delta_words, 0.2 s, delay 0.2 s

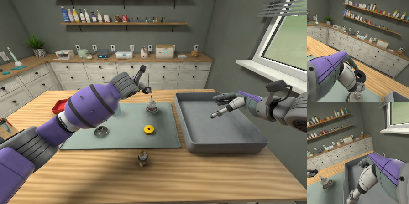R 233 261 339, -67 64 37, 48 0 88, 96, tips 15 -12 123, 21 106 124, 4 106 125, -12 107 122. L -37 283 514, 60 63 49, 64 0 -77, 28, tips 15 -16 124, 15 -73 126, 7 -45 63, -10 -43 56. Base. Head 1 35. Camera 436, 0 58 81, 100 0 0

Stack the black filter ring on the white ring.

R right 0t500500500i500500500m500500500r500500500 L right 26 down 37 near 9 cw 1 close 16t501492499i501509499m500500501r500500500 E500500
